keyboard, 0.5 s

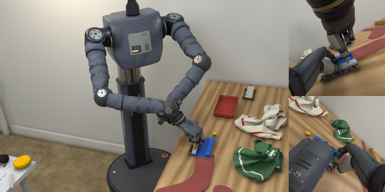R 171 970 1283, 6 100 -2, 93 -6 -35, 9, tips 16 36 123, 24 58 124, 6 61 125, -10 42 56, -22 41 51. L 184 993 1322, 36 84 -40, -84 48 24, 0, tips 15 -47 122, 18 -54 126, 8 -53 123, -10 -43 56, -22 -41 51. Camera 1025, -3 48 88, 100 7 0

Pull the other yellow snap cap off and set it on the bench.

R> r6 w1 x9 thumb -3 -8 5 index 0 4 2 middle 0 3 1 ring 0 1 -1 L> f2
